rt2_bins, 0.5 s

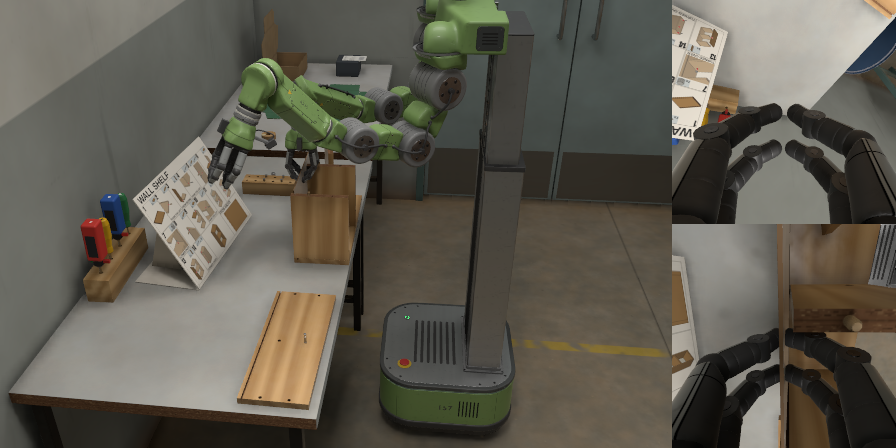R 459 149 199, 3 1 -100, -100 -2 -3, 0, tips 18 -6 145, 18 6 145, -18 5 145, -18 -7 145. L 578 546 379, 41 29 -87, -40 91 11, 4, tips 18 10 146, 18 -10 146, -18 -9 146, -18 9 147. Base. Camera 112 1945 1087, 12 -86 -50, -99 -13 -2

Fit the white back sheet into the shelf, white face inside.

0 127 130 126 125 128 128 255 128 128 128 128 128 128 128 128 128 128 128 128 128 128 128 128 128 128 248 128 128 128 128 128 128 128 128 128 128 128 128 128 128 128
